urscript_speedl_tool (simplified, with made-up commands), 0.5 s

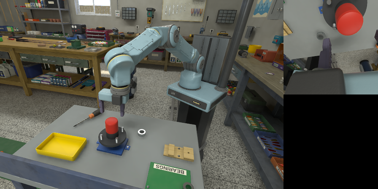R -70 330 479, -1 100 0, -97 -1 23, 72. Camera 505, 1 46 89, 100 -3 0

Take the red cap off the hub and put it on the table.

speedl(in_tool([0.009, 0.007, 0.030, 0.00, 0.00, 0.00]), a=5)
rq_move(0)
